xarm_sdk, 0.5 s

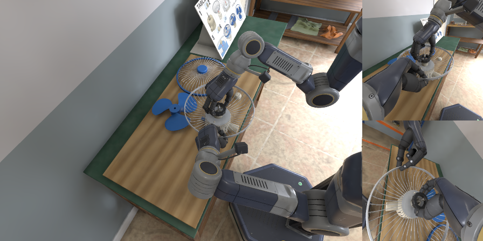R 418 -14 147, -1 0 -100, 49 87 0, 48, tips 16 15 124, 24 78 125, 6 79 126, -10 43 56, -22 42 51. L 356 94 148, -27 -54 -80, -76 63 -17, 0, tips 17 -40 124, 20 -52 125, 7 -45 63, -10 -43 56, -22 -41 51. Base. Camera 270 417 757, 34 -44 -83, -87 -48 -10
right.set_servo_cartesian([417.8, -13.9, 147.4, -179.9, -0.3, 150.5])
right.set_gripper_position(424)
right.move_thumb(15.7, 15.4, 124.5)
right.move_index(23.6, 77.6, 125.4)
right.move_middle(6.4, 79.0, 125.5)
right.move_ring(-9.7, 42.7, 56.0)
right.move_little(-21.9, 41.5, 50.6)
left.set_servo_cartesian([355.7, 94.4, 148.3, -168.0, -35.4, -136.7])
left.set_gripper_position(0)
left.move_thumb(17.2, -40.1, 123.8)
left.move_index(19.5, -52.4, 125.4)
left.move_middle(6.6, -44.8, 62.5)
left.move_ring(-10.5, -43.2, 55.7)
left.move_little(-21.9, -41.4, 51.2)
base.move(0.0, 0.0, 0.0)

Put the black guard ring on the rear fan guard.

right.set_servo_cartesian([417.0, -12.7, 134.6, -180.0, -0.3, 150.6])
right.set_gripper_position(290)
right.move_thumb(15.7, 31.4, 121.4)
right.move_index(22.5, 70.3, 124.4)
right.move_middle(6.5, 71.3, 124.2)
right.move_ring(-9.8, 42.8, 55.8)
right.move_little(-21.5, 41.6, 50.6)
left.set_servo_cartesian([355.9, 94.3, 148.5, -168.0, -35.4, -136.7])
left.move_thumb(19.5, -53.1, 118.9)
left.move_index(19.5, -38.0, 119.1)
left.move_middle(6.7, -44.8, 62.4)
left.move_ring(-10.7, -43.6, 55.4)
left.move_little(-21.4, -41.4, 51.2)
